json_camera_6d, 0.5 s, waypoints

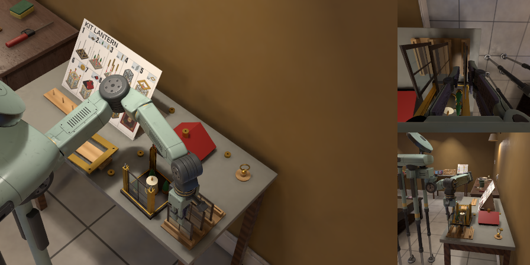R -55 259 1599, -9 65 76, -65 54 -54, 18. Base. Camera 1504, 8 -65 -75
{"arm": {"position": [-0.055, 0.259, 1.599], "rotation": [0.757, 0.536, -0.374, -0.648, 0.539, -0.538], "gripper": 0.018}, "base": [0.000, 0.000, 0.000]}

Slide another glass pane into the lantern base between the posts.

{"arm": {"position": [-0.055, 0.263, 1.604], "rotation": [0.756, 0.535, -0.376, -0.648, 0.538, -0.538], "gripper": 0.000}, "base": [0.000, 0.000, 0.000]}
